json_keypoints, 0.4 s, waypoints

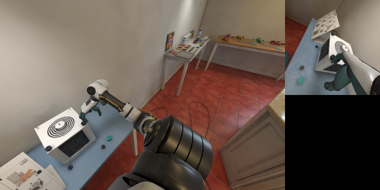R 493 -318 227, 0 0 -100, 55 83 0, 68, tips 15 4 124, 22 85 125, 6 89 125, -10 40 66, -21 39 60. Base. Head -64 42. Camera 30 -82 795, 32 -66 -67, -90 -44 0
{"arm": {"points": [492.0, -317.7, 346.5, 468.1, -354.6, 226.5, 516.9, -281.2, 226.5], "thumb": [14.5, 4.3, 124.3], "index": [22.1, 85.4, 124.9], "middle": [6.4, 89.5, 125.3], "ring": [-9.8, 40.3, 65.9], "little": [-21.5, 38.8, 59.8]}, "base": [0.0, 0.0, 0.000], "head": [-1.115, 0.734]}

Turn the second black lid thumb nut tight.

{"arm": {"points": [470.4, -289.3, 346.3, 446.3, -326.6, 226.3, 495.1, -252.4, 226.3], "thumb": [14.6, 4.4, 124.3], "index": [23.7, 88.7, 124.9], "middle": [6.3, 90.0, 125.3], "ring": [-9.8, 40.4, 65.7], "little": [-21.3, 38.7, 59.8]}, "base": [-0.1, -0.1, 0.000], "head": [-1.113, 0.733]}
